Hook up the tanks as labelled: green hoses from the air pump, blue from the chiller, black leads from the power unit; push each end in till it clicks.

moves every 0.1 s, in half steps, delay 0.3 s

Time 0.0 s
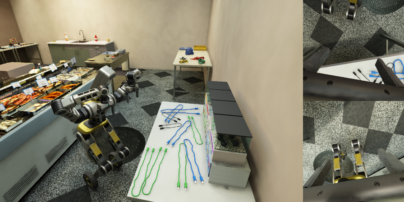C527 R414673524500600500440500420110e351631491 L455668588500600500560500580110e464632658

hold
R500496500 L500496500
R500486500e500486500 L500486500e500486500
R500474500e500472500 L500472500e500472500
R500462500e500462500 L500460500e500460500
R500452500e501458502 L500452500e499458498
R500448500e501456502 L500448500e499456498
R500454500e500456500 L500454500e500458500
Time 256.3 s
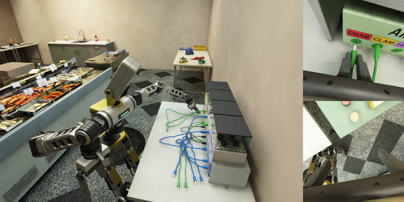C527 R446642363500600500450500414110e386619388 L611718613565574486478500402014e510648609

hold
L498502501
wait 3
L503500498
L510502497
L518500495
L522500494
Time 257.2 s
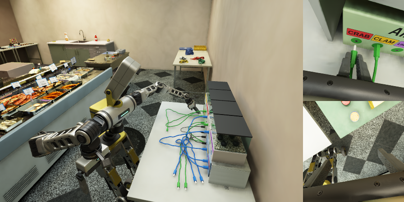C527 R446642363500600500450500414110e386619388 L611719614565574485478500402014e510648609

L525500495
L525500495499500498500
L528498493499500494500
L536500491
L535498492501498493500
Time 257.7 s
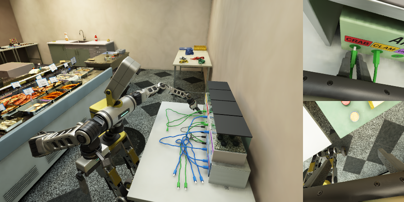C527 R445642363500600500450500413110e386619388 L615719612565575485478500403014e516649604

L539498492500498491500
R505500502 L540500489
L535498489
L504508500500500500500 B500500500
R510500501
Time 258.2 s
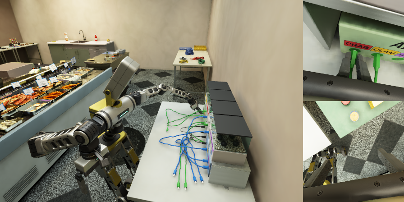C527 R445642363500600500450500413110e386619387 L617719612565574484477499403014e519650601

hold
hold
L504508500
L503506501
L503504501
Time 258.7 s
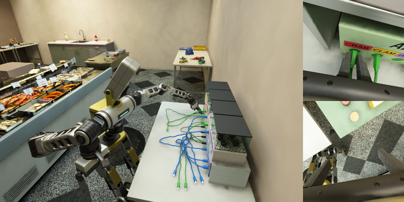C527 R445642363500600500450500413110e386619388 L618719612565574484477499403014e519650601

L502504499
L500502500
L497502499
L496502500
L494502501
hold
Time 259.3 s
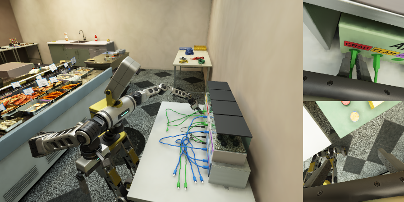C527 R446642363500600500450500413110e386619387 L618719612565574484477499403014e518650602

hold
L502502499499500498500
L508502498500500496500
L518500495500500496500
L527500491499500494500
L536500491
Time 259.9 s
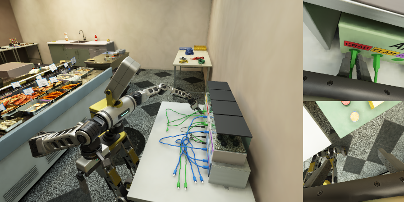C527 R446642363500600500450500413110e386619387 L618719612566574484477499403014e518650602

L541500488499498489500
R507500501 L543502487499496482500
R510500501 L505508502501500502500 B500500500
hold
hold
